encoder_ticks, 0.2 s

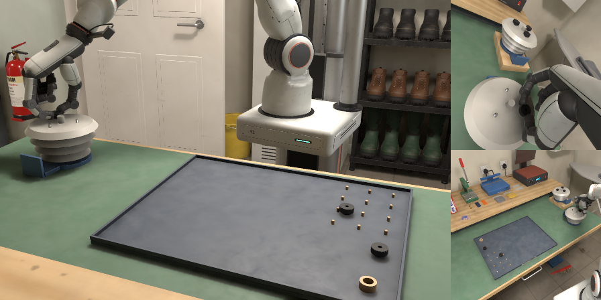R joints 35 20 100 0 27 -17, 623 -361 925, 1 -1 -100, 86 -51 1, 1, tips 12 49 155, 38 80 157, 9 63 99, -14 58 88, -31 57 80. Torso joints 440. Base. Camera 1359 527 1263, -81 -46 -36, -50 87 0
2450,2270,3182,2045,2356,1854,1,12,49,155,38,80,157,9,63,99,-14,58,88,-31,57,80,440,0,0,2048

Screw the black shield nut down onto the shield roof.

2450,2270,3182,2045,2355,1854,0,20,51,153,31,77,154,9,63,99,-14,58,88,-30,57,80,440,0,0,2048
